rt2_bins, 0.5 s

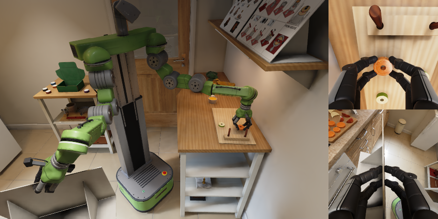R 363 -624 1123, -44 -53 -72, -87 45 20, 0, tips 19 -6 145, 18 8 145, -18 8 146, -18 -5 146. L 621 414 901, 0 1 -100, -78 -62 0, 24, tips 19 19 146, 18 -21 146, -18 -21 146, -18 21 146. Base. Camera 947 -553 1662, -62 56 -55, 70 72 -5

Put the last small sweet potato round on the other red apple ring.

0 128 128 128 128 128 128 255 128 128 128 128 128 128 128 128 128 128 128 128 49 171 141 128 128 128 237 128 128 128 128 128 128 128 128 128 128 129 128 128 128 128
